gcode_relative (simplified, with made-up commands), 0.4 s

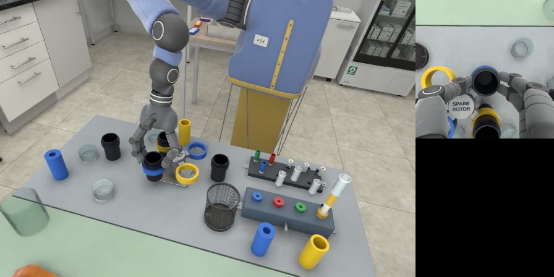R 858 -176 993, 26 0 -97, 8 -100 2, 52, tips 0 -37 176, 15 37 178, -15 37 178. Base. Camera 1322 143 1549, -73 -25 -64, -39 92 9

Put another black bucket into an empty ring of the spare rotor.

G91 G1 X0.1 Y0.3 Z1.1 A0.0 B0.0 C0.0 S61.2
M100 (thumb) 0.0 -11.1 1.2
M100 (index) 0.0 9.8 1.1
M100 (middle) 0.0 9.6 0.8
